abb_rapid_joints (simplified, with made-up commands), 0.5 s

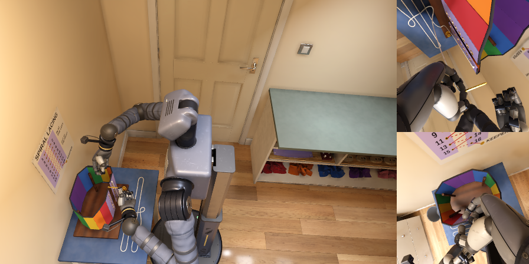R joints 49 28 -52 124 57 -94 130, 429 11 404, -16 79 -60, 61 -39 -68, 6, tips 18 32 106, 18 62 108, 6 43 74, -10 40 66, -22 39 60. L joints -19 32 -20 130 73 -44 127, 346 26 342, 35 -88 33, -9 32 94, 0, tips 17 -36 106, 19 -50 108, 6 -44 66, -10 -41 59, -22 -41 53. Torso joints 922. Base. Camera 46 649 1600, -4 -61 -79, -100 -3 7
T_ROB_R: MoveAbsJ [48.6,28.4,-51.5,123.9,57.2,-94.2,129.5], v10, fine, tool0;
T_ROB_R: g_MoveTo 6.1;
T_ROB_R: Set_thumb [17.9,31.6,105.9];
T_ROB_R: Set_index [17.9,61.9,107.8];
T_ROB_R: Set_middle [6.5,43.4,74.3];
T_ROB_R: Set_ring [-10.0,40.0,65.9];
T_ROB_R: Set_little [-21.8,38.9,59.6];
T_ROB_L: MoveAbsJ [-19.0,31.6,-19.7,130.2,73.4,-43.9,126.6], v10, fine, tool0;
T_ROB_L: g_MoveTo 0.0;
T_ROB_L: Set_thumb [17.5,-36.0,106.2];
T_ROB_L: Set_index [19.4,-50.4,107.5];
T_ROB_L: Set_middle [6.4,-43.8,65.9];
T_ROB_L: Set_ring [-9.6,-41.4,58.8];
T_ROB_L: Set_little [-21.7,-41.1,53.2];
Set_torso [922.2];
Set_base [0.0,0.0,0.0];

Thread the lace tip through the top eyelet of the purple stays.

T_ROB_R: MoveAbsJ [50.3,31.4,-53.2,120.8,61.1,-84.2,98.8], v30, fine, tool0;
T_ROB_R: g_MoveTo 6.6;
T_ROB_R: Set_thumb [17.9,30.8,106.4];
T_ROB_R: Set_index [18.1,61.5,107.7];
T_ROB_R: Set_middle [6.4,43.6,73.6];
T_ROB_R: Set_ring [-10.1,39.9,65.9];
T_ROB_R: Set_little [-21.5,38.9,59.6];
T_ROB_L: MoveAbsJ [-19.1,29.9,-22.8,117.1,83.3,-40.4,108.2], v150, fine, tool0;
T_ROB_L: Set_thumb [17.8,-39.1,105.0];
T_ROB_L: Set_index [20.4,-47.0,106.0];
T_ROB_L: Set_middle [6.3,-43.9,66.0];
T_ROB_L: Set_ring [-9.8,-40.8,59.2];
T_ROB_L: Set_little [-21.5,-41.1,53.1];
Set_base [-0.1,0.0,0.0];
